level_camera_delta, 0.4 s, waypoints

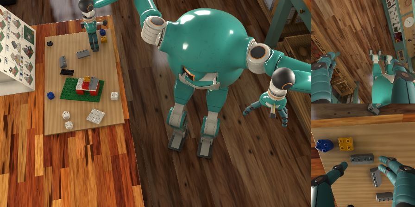R -337 1301 1274, 1 100 -2, 17 -2 -99, 74, tips 0 -46 145, 12 45 147, -12 45 147. L 401 1125 696, 0 100 -1, -96 0 29, 126, tips 0 75 145, 12 -74 147, -12 -74 147. Base. Camera 2158, -1 83 56, 100 1 0

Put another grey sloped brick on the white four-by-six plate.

R500529502500500500501t500500500i500500500m500500500 L500500500 B500500500
